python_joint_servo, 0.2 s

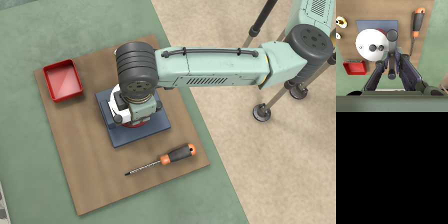R joints -46 107 84 64 -102 -103 -13, 830 136 956, 0 0 -100, 12 99 0, 16. Torso joints 589. Base. Camera 941 377 1752, -21 -25 -95, -88 48 7
arm.servo_j([-0.803, 1.860, 1.458, 1.111, -1.786, -1.794, -0.228])
arm.gripper.move(0.016)
torso.move(0.589)
base.move(0.000, 0.000, 0.000)

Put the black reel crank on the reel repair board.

arm.servo_j([-0.811, 1.838, 1.502, 1.022, -1.763, -1.764, -0.118])
arm.gripper.move(0.009)
